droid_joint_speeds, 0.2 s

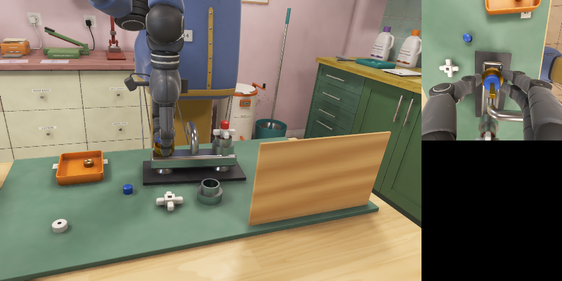R joints 121 36 -121 114 -69 17 -12, 702 -191 100, 0 0 -100, -100 6 0, 37, tips 0 -31 176, 15 29 178, -15 29 178. Torso joints 621. Base. Camera 1365 -272 410, -88 26 -41, 25 97 6

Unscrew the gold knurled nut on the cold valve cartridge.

[0.10, -0.04, -0.14, 0.01, 0.12, 0.04, -1.78, 0.85, 0.000, 0.000, 0.000, 0.000, 0.000, 0.000, 0.000, 0.000, 0.000, -0.001, 0.000, 0.000, 0.00]
